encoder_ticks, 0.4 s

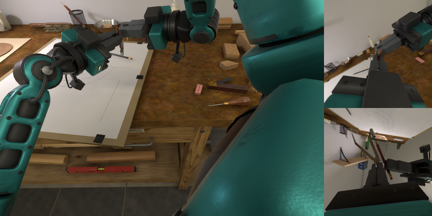R joints 140 0 141 129 125 90 6, 477 -308 232, 90 40 -17, -43 82 -37, 6. L joints 48 -12 -47 80 -120 36 124, 480 -271 219, 26 -96 -7, -84 -19 -52, 7. Torso joints 228. Camera 95 -57 401, 47 -48 -74, -72 -70 0
3642,2054,3652,3518,3472,3070,2112,6,2589,1914,1509,2962,679,2463,3457,7,228

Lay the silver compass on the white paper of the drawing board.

3643,2054,3652,3518,3472,3070,2112,0,2596,1899,1502,2873,764,2421,3351,0,228
